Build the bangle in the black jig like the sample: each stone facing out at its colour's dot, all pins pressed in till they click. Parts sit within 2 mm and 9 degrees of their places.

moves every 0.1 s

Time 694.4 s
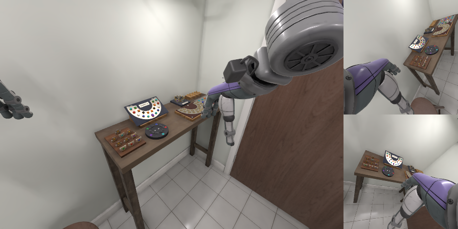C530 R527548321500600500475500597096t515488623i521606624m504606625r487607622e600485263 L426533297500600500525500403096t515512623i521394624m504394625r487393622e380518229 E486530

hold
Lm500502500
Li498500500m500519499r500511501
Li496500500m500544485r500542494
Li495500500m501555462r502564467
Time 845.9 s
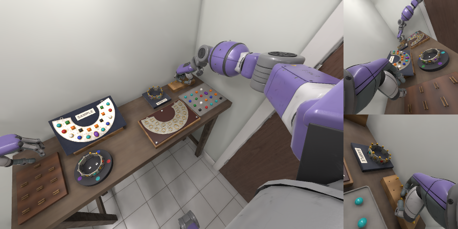C552 R515620404506599512410500544005t517533606i518561608m507544574r490540566e565551326 L385608292512598516440520422015t515469624i524439625m506438625r490460566e387551201 E466552

hold
R500499501t500502501i500497500
Rt500504500i500495500
Rt500504500i500495500
Rt500503500i501495500
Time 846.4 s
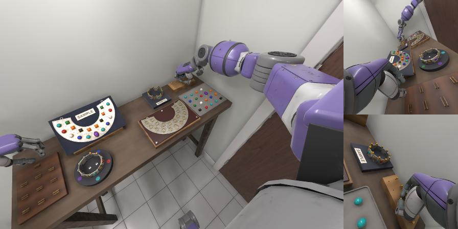C552 R515620404506599512410500544000t517536606i518557608m507544574r490540566e565551326 L385608292512598516440520422015t515469624i524439625m506438625r490460566e387551201 E466552

Rt500502500i501495500
R500499500t500497499i500499499
R500496500t500500498i500498498m500500499r500500499
R500491500t501502498m500500497r500500497
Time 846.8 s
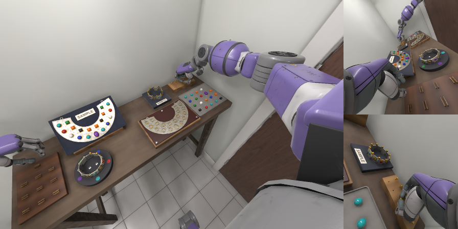C552 R515619404506599512410500544000t517534606i519555608m507544574r490540566e565551326 L385608292512598516440520422015t515469624i524439625m506438625r490460566e387551201 E466552

R500486500i501497499
R500483500m500500497r500500497
R499480499i500497499m500500497r500500497
R495477495500501500500t500503499m500500497
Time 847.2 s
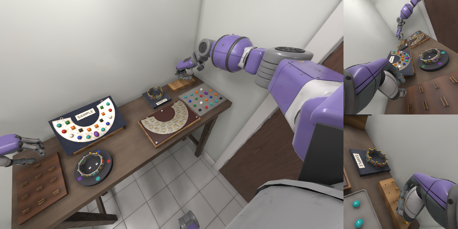C552 R515613404506599512410500544000t518536606i519553607m507544570r490540562e568548326 L385608292512598516440520422015t515469624i524439625m506438625r490460566e387551201 E466552

R486472484i500497499m500500497r500500497
R475471471500502500500m500500497
R465477459500503500500m500500497r500501498
R459486453499504500500t500504499e508490498
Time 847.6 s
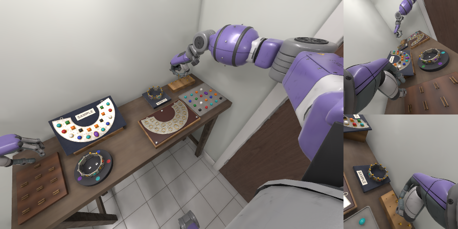C552 R506602394507599513411500546000t517536606i519553608m507544567r490541559e574542325 L385608292512598516440520422015t515469624i524439625m506438625r490460566e387551201 E466552

R455494449499506500500e501494500
R454498449499507501500e494500503
R453501448499508501500e487506505
R454500448500509501500e479509507
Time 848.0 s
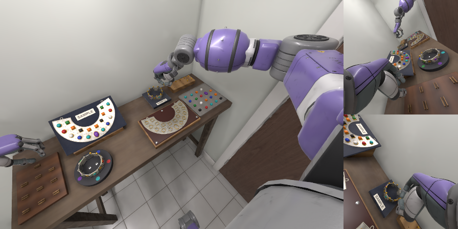C552 R488601373508599511416500554000t517536606i519553608m507544566r490541559e573542326 L385608292512598516440520422015t515469624i524439625m506438625r490460566e387551201 E466552

R454499448500510500500e472510508
R455500449499510500500e465513509
R454501449499510500500e457514509
R455501450500510500500e452515507
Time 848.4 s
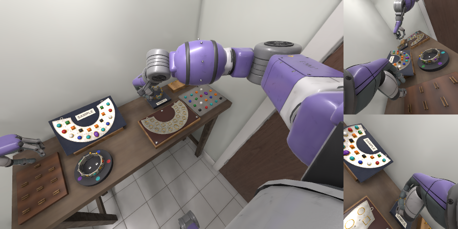C552 R469601352509599510424500565000t517536606i519553608m507544566r490541559e559547329 L385608292512598516440520422015t515469624i524439625m506438625r490460566e387551201 E466552

R456499450500510500500e446514504
R455500449500510500500e441513500
R455500449500510500500
R456500450500509500500
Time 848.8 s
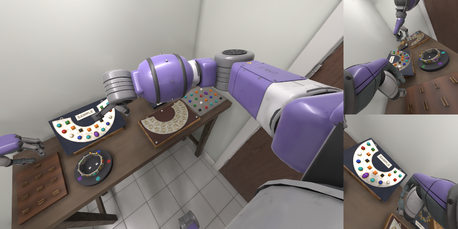C552 R451601331510599509434500575000t517536606i519553608m507544566r490541559e535552329 L385608292512598516440520422015t515469624i524439625m506438625r490460566e387551201 E466552

R456501450500508500500
R454501448500507500500e434509477
R455505449500505500500e438506472
R456508450500504500500e443507467
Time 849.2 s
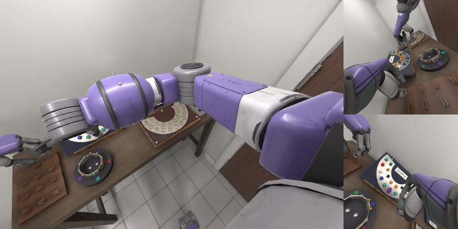C552 R433601310511599508442500582000t517536606i519553608m507544566r490541559e509557320 L385608292512598516440520422015t515469624i524439625m506438625r490460566e387551201 E466552

R464516458500503500500e455510468
R473522468
R484520482
R493514493
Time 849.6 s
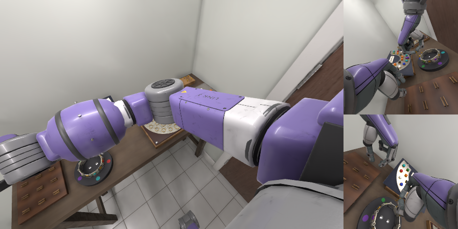C552 R421608296512599508444500583000t517536606i519553608m507544566r490541559e495560309 L385608292512598516440520422015t515469624i524439625m506438625r490460566e387551201 E466552

R498508499
R500503500
hold
hold
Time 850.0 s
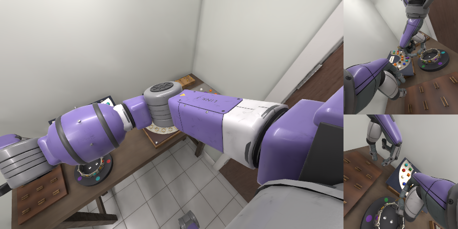C552 R420610296511599508444500583000t517536606i519553608m507544566r490541559e495561308 L385608292512598516440520422015t515469624i524439625m506438625r490460566e387551201 E466552

hold
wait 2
R500500500500500498500
R501501499499500493500
R501502499499500492500
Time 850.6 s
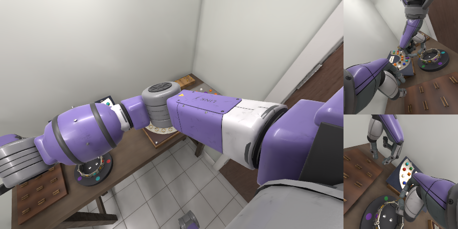C552 R421611296517598507444504583000t517536606i519553608m507544566r490541559e494561308 L385608292512598516440520422015t515469624i524439625m506438625r490460566e387551201 E466552

R500504499499500495500
R500506500
R500506500
R500506500
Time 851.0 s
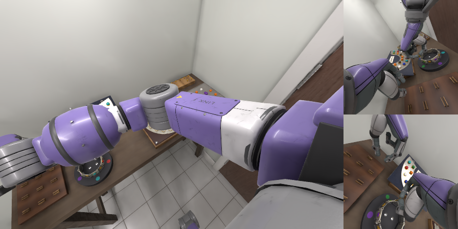C552 R421613296520598506445506583000t517536606i519553608m507544566r490541559e493561306 L385608292512598516440520422015t515469624i524439625m506438625r490460566e387551201 E466552

R500506500
R500507500
R500506500
hold
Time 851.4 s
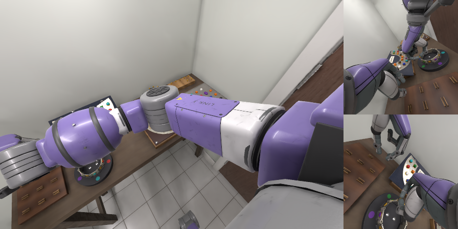C552 R421615296520598506445506583000t517536606i519553608m507544566r490541559e493563306 L385608292512598516440520422015t515469624i524439625m506438625r490460566e387551201 E466552

R500502500
hold
hold
Rt501503499
Rt500501500i500499500
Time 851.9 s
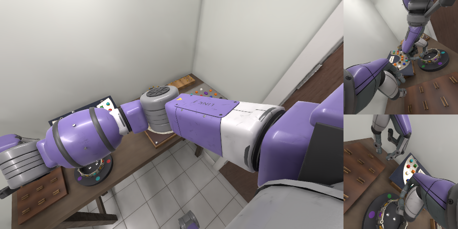C552 R421615296520598506445506583000t517536606i519553608m507544566r490541559e493563306 L385608292512598516440520422015t515469624i524439625m506438625r490460566e387551201 E466552

Rt500499500i500501500
Rt500498500i500502500
Rt500498500i500502500
Rt500497500i499503500
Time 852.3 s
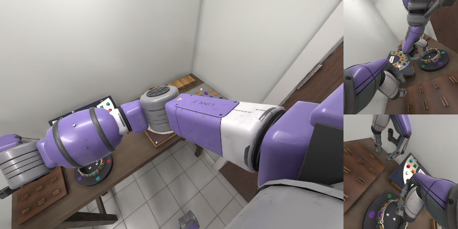C552 R421615296520598506445506583000t517534606i519555608m507544566r490541559e493563306 L385608292512598516440520422015t515469624i524439625m506438625r490460566e387551201 E466552

hold
Rt500499500i499504500m500500502r500500502
R500499500500500501500t501501500i500503500m500499505r500499504
R500497500497501505500t501502500m500500506r500499505
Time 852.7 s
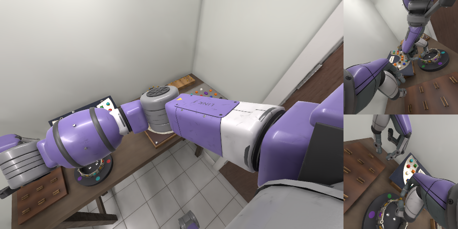C552 R421615296519598506444505583003t517533606i518559608m507544568r490541561e493563306 L385608292512598516440520422015t515469624i524439625m506438625r490460566e387551201 E466552

R501496500493501509500m499500506r500499505
R501496501491501511500e519503513
R501496500492500510500
R500497500495500506500m500500501
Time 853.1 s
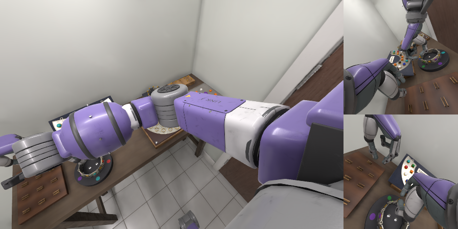C552 R421614295506600496445507583002t518534606i518560608m506544573r490540565e500564310 L385608292512598516440520422015t515469624i524439625m506438625r490460566e387551201 E466552

hold
hold
hold
Rt500502500i500496500
Rt500504500i500495500
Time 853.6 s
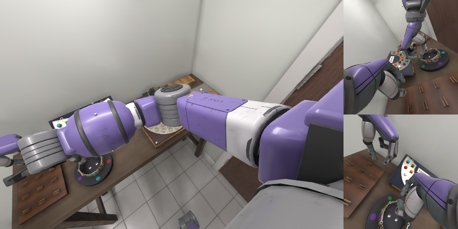C552 R421614295504600494444507583002t518535606i518559608m506543574r490540565e501565311 L385608292512598516440520422015t515469624i524439625m506438625r490460566e387551201 E466552

Ri500495500
Rt500503500i501494499
hold
Rt500502500
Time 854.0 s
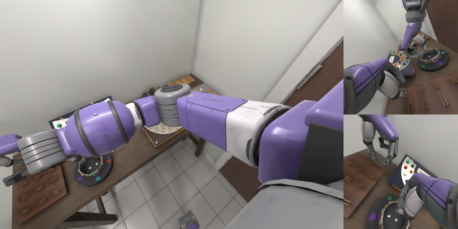C552 R421614295504600494444507583000t518538606i519553608m506543574r490540565e501565311 L385608292512598516440520422015t515469624i524439625m506438625r490460566e387551201 E466552

Rt500503500
R500502500t500504500
R500504499500500501500t500500499
R500507499t500501498i500497498m500500499r500500499
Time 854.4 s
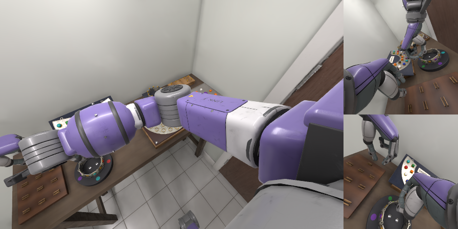C552 R420614295503600494444507583000t518540606i519552608m506543574r490540565e501565311 L385608292512598516440520422015t515469624i524439625m506438625r490460566e387551201 E466552

R500509500t501510493i502489493m500500497r500500498
R501510500t503519488i504482487r500500497
R502510499t504523484i505479484m500500497r500500497
Rm500500497r500500497
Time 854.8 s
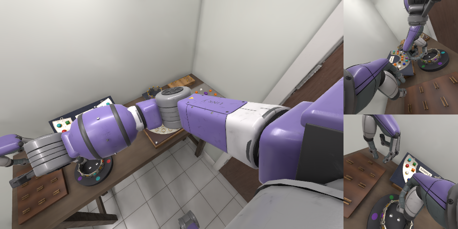C552 R420617295503600495444506583000t517541605i520550606m506544570r490540562e501566310 L385608292512598516440520422015t515469624i524439625m506438625r490460566e387552201 E466552

R501505500m500500497r500500497
Rm500500497r500500497
Rm500500497r500501497
Rm500500497r500501497
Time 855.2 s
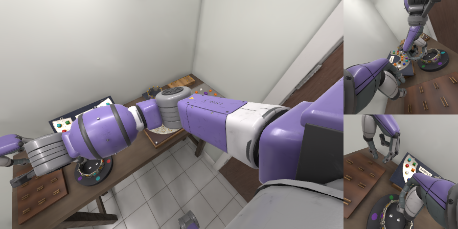C552 R420617295503600494444506583000t517541605i520550606m506544566r490541558e501566310 L385608292512598516440520422015t515469624i524439625m506438625r490460566e387552201 E466552

Rt504522484i504480484
R500502499t503514490i503488491m500500501r500499501
R500501500500500500500t501500498i500502498m500498504r500499506
Rt500491501i498511502m500500507r500499508
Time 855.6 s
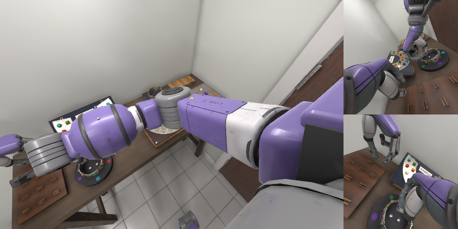C552 R421617295503600494445506583000t517540604i519552606m506542568r490540561e502566310 L385608292512598516440520422015t515469624i524439625m506438625r490460566e387552201 E466552

R500498500t500490502i499512502m500500506r500500507
R501488501t500492502m500501504
R505477505i499504500m500500502
R517467518501501500500m500500502
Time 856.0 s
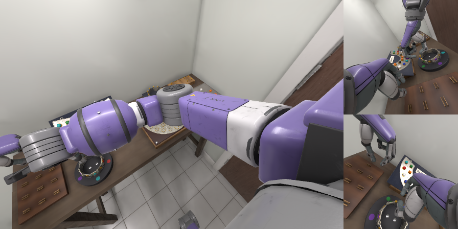C552 R422611297503600495444506583006t517532606i518563608m506543573r490540566e502565312 L385608292512598516440520422015t515469624i524439625m506438625r490460566e387551201 E466552

R529464532501502500500e527482527
R540473544501504499500t500501500i500499500e540483530
R547484551501506499500e549487528
R550494553501508498500e553492522
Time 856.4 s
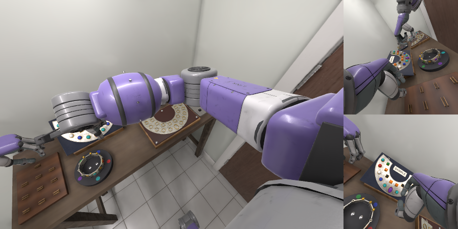C552 R439601315503600496450505586005t518532606i518562608m506543574r490540566e517559323 L385608292512598516440520422015t515469624i524439625m506438625r490460566e387551201 E466552

R550498554501509498500e553493517
R549500553502510498500e551492513
R549501553502511498500e548491509
R548500553502512498500e545491505
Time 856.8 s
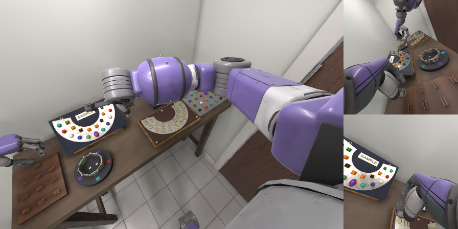C552 R459601337505600498463504593005t518532606i518562608m506543574r490540566e538556328 L385608292512598516440520422015t515469624i524439625m506438625r490460566e387551201 E466552

R548500553502512498500e542490502
R548500552502512497500e538490501
R549500553502512497500e535490499
R548500552502512497500e531491498
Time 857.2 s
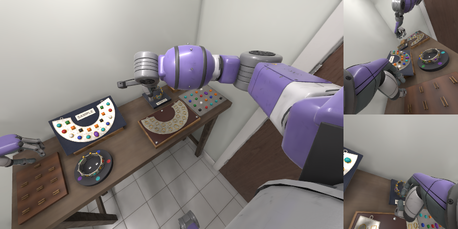C552 R478601358508600499479502598005t518532606i518562608m506543574r490540566e554552329 L385608292512598516440520422015t515469624i524439625m506438625r490460566e387552201 E466552

R548500553502512498500e527490497
R548501553502511497500e523491497
R549499554502511498500e520491497
R548500552501510498500e515493497
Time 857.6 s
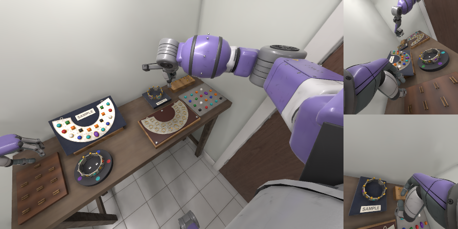C552 R498601380511599500495501600005t518532606i518562608m506543574r490540566e564548328 L385608292512598516440520422015t515469624i524439625m506438625r490460566e387551201 E466552

R549501553501509498500e512494497
R549507554501507498500e507497498
R546515550501505499500e502501499
R539526542501504499500e496506500
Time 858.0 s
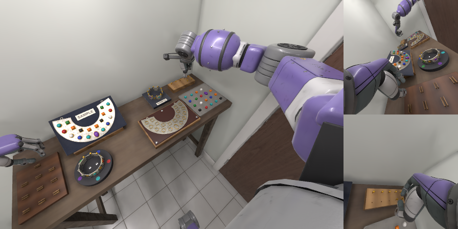C552 R518605401513599499505501600005t518533606i518562608m506543574r490540566e567547327 L385608292512598516440520422015t515469624i524439625m506438625r490460566e387552201 E466552

R527532529
R514530516
R504519505
R499510500501500500500
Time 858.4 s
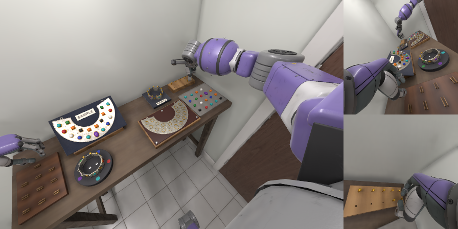C552 R524615407513599499506500600005t518533606i518562608m506543574r490540566e564550327 L385608292512598516440520422015t515469624i524439625m506438625r490460566e387551201 E466552

hold
R499501500
hold
hold
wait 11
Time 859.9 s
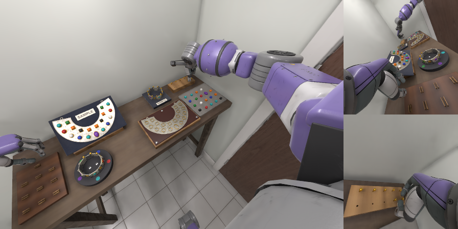C552 R523615407513599499506500600005t518533606i518562608m506543574r490540566e564550327 L385608292512598516440520422015t515469624i524439625m506438625r490460566e387551201 E466552

R498505501
R497510502500500499500
R497514501
R498513501
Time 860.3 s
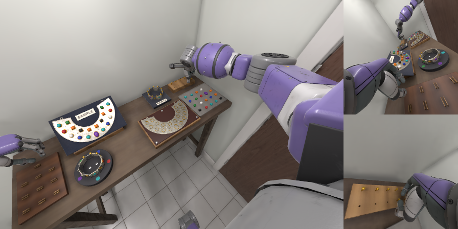C552 R522619407514599499506500600005t518533606i518562608m506543574r490540566e562552327 L385608292512598516440520422015t515469624i524439625m506438625r490460566e387551201 E466552

R500508500
hold
hold
hold
Rt500504500i501496500
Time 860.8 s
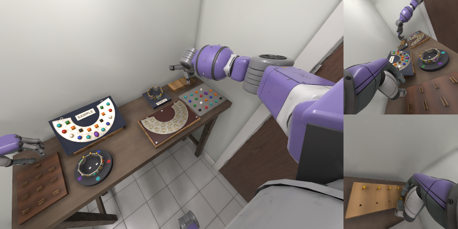C552 R522620407514599499506500600005t518533606i518562608m506543574r490540566e561553327 L385608292512598516440520422015t515469624i524439625m506438625r490460566e387551201 E466552

hold
hold
Rt500502500i500496500
Rt500497500
